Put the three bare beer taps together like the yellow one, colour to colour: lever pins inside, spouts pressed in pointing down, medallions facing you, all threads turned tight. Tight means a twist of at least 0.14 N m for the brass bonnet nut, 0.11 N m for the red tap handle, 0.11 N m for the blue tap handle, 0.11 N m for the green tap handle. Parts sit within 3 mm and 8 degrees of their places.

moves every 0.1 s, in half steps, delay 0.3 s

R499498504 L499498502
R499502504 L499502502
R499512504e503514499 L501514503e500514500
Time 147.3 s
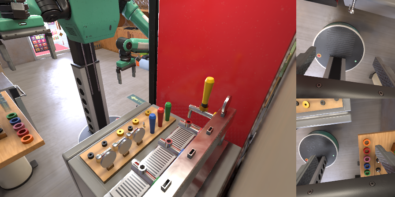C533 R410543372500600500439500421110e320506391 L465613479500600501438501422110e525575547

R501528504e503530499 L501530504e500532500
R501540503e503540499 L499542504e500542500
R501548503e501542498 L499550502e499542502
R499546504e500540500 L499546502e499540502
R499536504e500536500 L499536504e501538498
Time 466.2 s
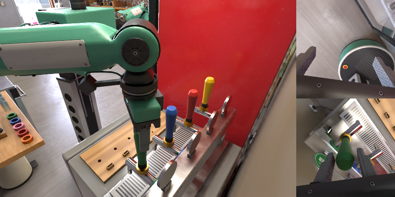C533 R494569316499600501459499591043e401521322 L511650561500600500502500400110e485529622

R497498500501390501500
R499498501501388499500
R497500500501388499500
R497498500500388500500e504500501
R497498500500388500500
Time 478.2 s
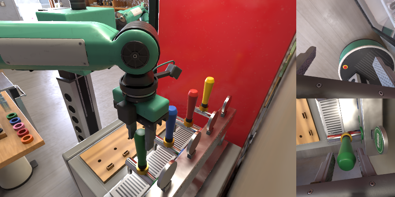C533 R494570316499600501576501435043e401516323 L511650561500600500502500400110e485529622

R499464501
R499454501
R494452503
R485450511
R470450524e479480502
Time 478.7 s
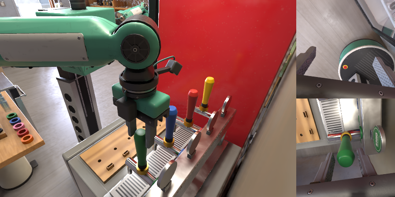C533 R494566316499600501577501436043e402515323 L511650561500600500502500400110e485529622

R448460542e455486499
R430470558e439498496
R422482564e435508494
R425488564e439512496
R440494551e453510498
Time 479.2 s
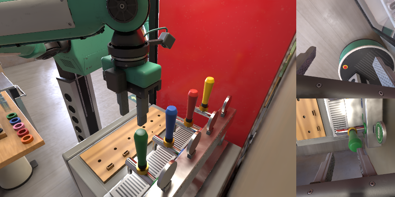C533 R488554321499600501577501436043e396510323 L511650561500600500502500400110e485529622

R456498536
R477500519
hold
hold
hold
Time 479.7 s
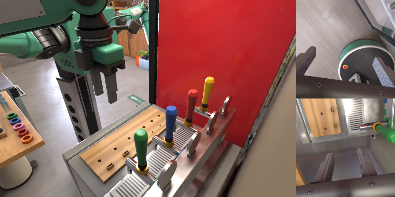C533 R471551335499600500577501436043e381513323 L511650561500600500502500400110e485529621

hold
hold
hold
hold
hold
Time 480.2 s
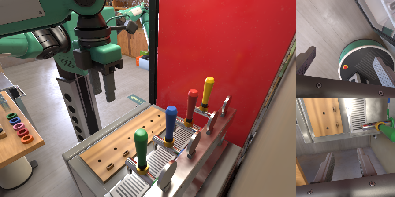C533 R470551336499600501577501436043e380513323 L511650561500600500502500400110e485529621

hold
hold
hold
hold
hold
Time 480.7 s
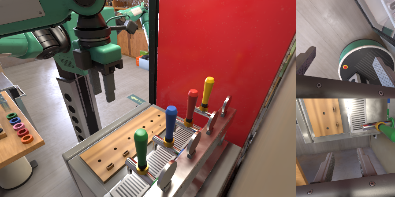C533 R470551336499600501577501436043e380513323 L511650561500600500502500400110e485529621

done
